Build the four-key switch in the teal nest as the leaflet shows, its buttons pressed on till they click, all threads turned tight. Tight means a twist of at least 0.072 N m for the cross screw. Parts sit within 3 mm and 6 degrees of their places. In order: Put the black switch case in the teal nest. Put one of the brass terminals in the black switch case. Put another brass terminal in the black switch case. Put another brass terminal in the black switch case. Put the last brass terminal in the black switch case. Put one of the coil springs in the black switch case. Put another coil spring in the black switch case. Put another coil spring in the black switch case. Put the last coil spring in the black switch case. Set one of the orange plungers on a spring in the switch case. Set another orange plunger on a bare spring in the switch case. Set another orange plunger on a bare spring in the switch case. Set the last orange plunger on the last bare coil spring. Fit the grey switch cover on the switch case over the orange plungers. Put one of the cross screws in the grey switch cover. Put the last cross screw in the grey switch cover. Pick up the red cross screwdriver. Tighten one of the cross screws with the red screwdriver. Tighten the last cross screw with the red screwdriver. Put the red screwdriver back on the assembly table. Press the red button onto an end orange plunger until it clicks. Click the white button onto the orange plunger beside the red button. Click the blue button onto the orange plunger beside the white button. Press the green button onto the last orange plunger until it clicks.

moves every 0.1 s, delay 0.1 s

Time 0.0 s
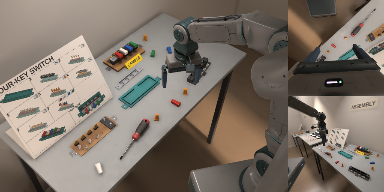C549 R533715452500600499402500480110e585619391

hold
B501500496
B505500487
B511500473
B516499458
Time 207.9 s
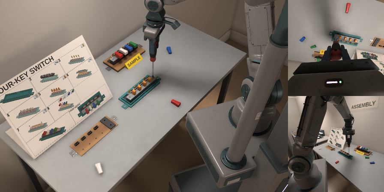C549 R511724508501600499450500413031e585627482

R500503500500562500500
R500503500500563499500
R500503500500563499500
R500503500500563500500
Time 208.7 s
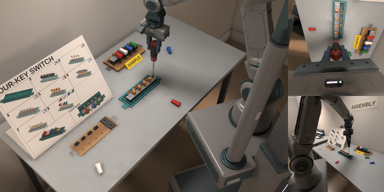C549 R511724508500600500423501564031e579624472

R500503501500563500500
R500503501500562500500
R500503500500557499500
R500503500500549500500
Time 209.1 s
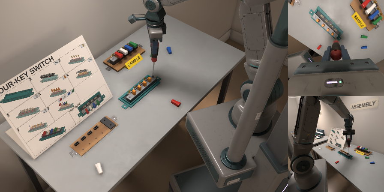C549 R511724509500600499499501600031e577624470

R501500500
R500496500500502500500
R500496500499478500500
R500497500500461500500
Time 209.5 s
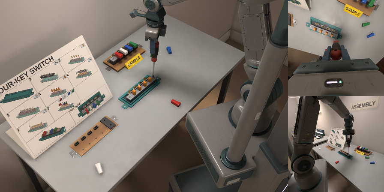C549 R511723509501600499524500597031e576624468

R501500500500449500500
R500500499500443500500
R501500500499440500500e506501511
R501499500499439500500
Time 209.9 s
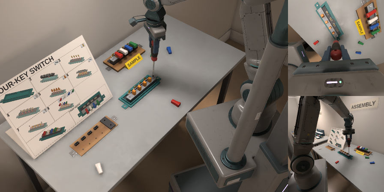C549 R511723508501600499454501589031e578624469

R501499500500439500500
R500499499500439500500
R500500500500439500500
R501500501499439500500
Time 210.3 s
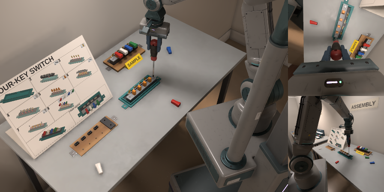C549 R511723508501600499403501523031e580624473

R501500500499439500500e508503512
R501500500500439500500
R501500501500440500500
R501500500500440500500
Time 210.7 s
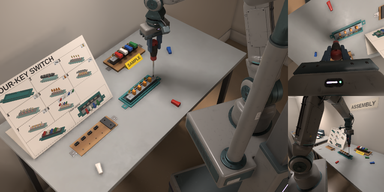C549 R512723508501600499419500441031e583625477

R500500500500439500500e508505515
R500499500500439500500
R500500501499439500500
R500500501499439500500
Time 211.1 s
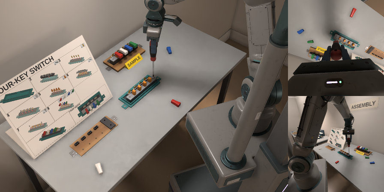C549 R512723508501600499492500400031e586627483

R500500501500439500500e510510522
R500499501500439501500
R500500500499439500500
R500500500500439500500
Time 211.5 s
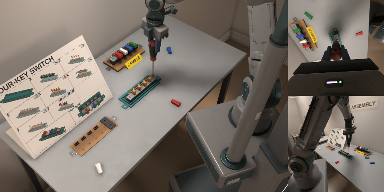C549 R512723509501600499571499429031e590631491

R499500500500439500500
R500500500500440500500e509520528
R500500500499440500500
R500500500499439500500
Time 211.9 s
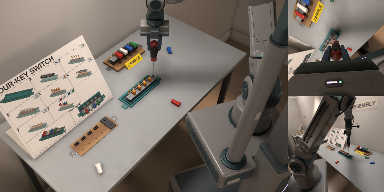C549 R511723509501600500600499507031e594637501

R499500499500439500500
R499500499500440500500
R500500500499445500500e504525523
R500500500499452500500
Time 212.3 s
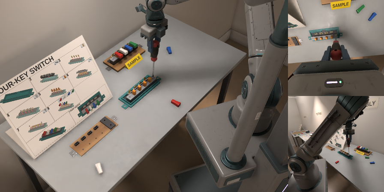C549 R511723509501600500560499580031e596647512

R500500500500471500500
R500500499500488500500
hold
hold
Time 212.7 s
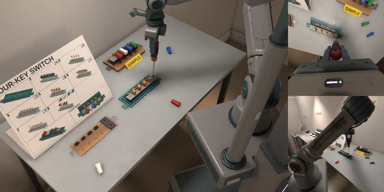C549 R511723508501600500528500596031e597653517

R500501500
R499502500
R499503500
R500504500500503500500
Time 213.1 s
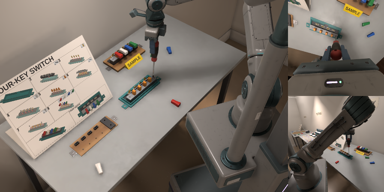C549 R511723509501600499528500596031e597653517

R501503500500519500500
R501503500500537500500
R501503500500551500500e498480483
R501503500500558500500
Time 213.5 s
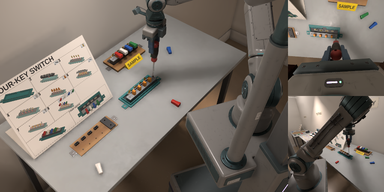C549 R511724509501600499559500581031e597650514

R501503500500562500500
R500503500500563499500
R500503500500563499500
R500503500500563499500e491481475
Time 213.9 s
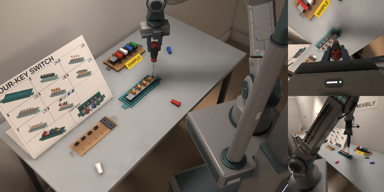C549 R511724509501600499600499509031e595640505

R501503500501563500500
R501503500501563500500
R501503500500563500500
R500503500500562499500
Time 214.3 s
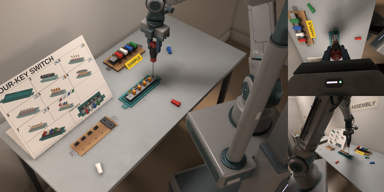C549 R512724509500600499570499429031e591632494

R500503500500562499500e489491480
R500503499501563499500
R501503500501563500500
R501503500500563500500
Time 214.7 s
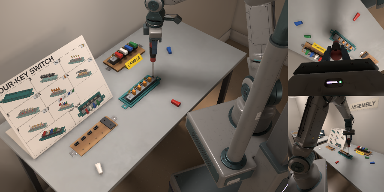C549 R512724508501600499491499400031e587628485

R500503500500563500500
R500503500500563499500e492497489
R500503500500563499500
R500503500500563499500
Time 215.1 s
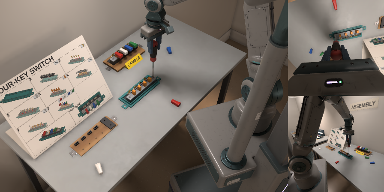C549 R511724508500600499418500443031e583626478

R500503500500563499500
R500503500500562499500
R500503500500562500500
R500503500500563500500
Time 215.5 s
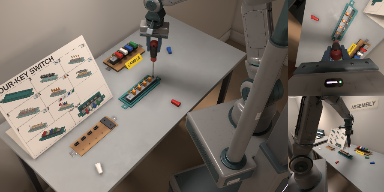C549 R511724508500600499404501526031e580625474

R500503500500563499500
R500503501500563499500
R500503501500563500500e495500496
R501503501500562500500
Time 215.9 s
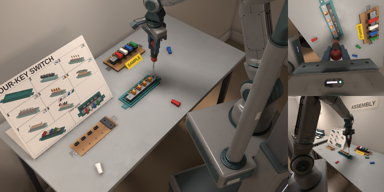C549 R511724509501600499459501591031e577624470

R500503501500557500500
R500503500500549500500
R500500500
R500496500500502500500
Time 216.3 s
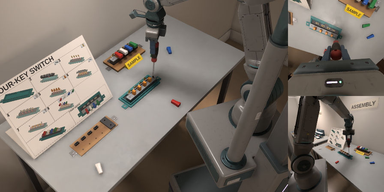C549 R511724509501600499530501595031e576624468

R500496500500477500500
R500497500500460500500
R500500499499447500500
R501500500499441500500
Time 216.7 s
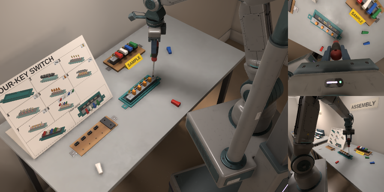C549 R511723509501600499494501600031e577623468

R501500500500438500500
R501499500500437500500e507501509
R500499499500437500500
R501500500499437500500
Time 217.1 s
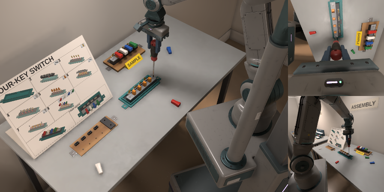C549 R511723508501600499419501559031e579624471

R501500499499437500500
R501500500499437500500
R501500501500437500500
R500500501500437501500e508503513
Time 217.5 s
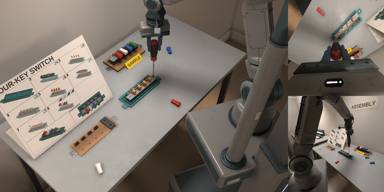C549 R512723508501600499403501474031e581625475

R500499500500437500500
R501499501500438500500
R500500500500438500500
R501500500499437500500e509506517
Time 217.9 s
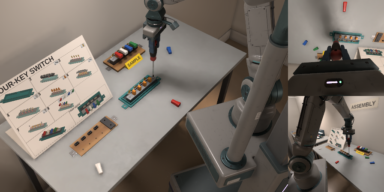C549 R512723509501600499459500409031e584626480

R501500501499437500500
R500500502500437500500
R499500500500437500500e510510522
R499500500500438500500
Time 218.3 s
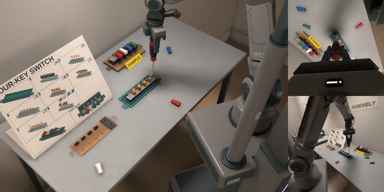C549 R512723509501600499545499411031e588628486

R500500501499443501500
R500500500500451501500
R500499499500469500500
hold
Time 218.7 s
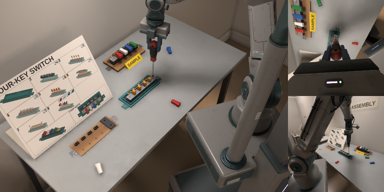C549 R511723509500600499594499466031e592633495

R500500500500498500500
hold
hold
R500500500
R500502500
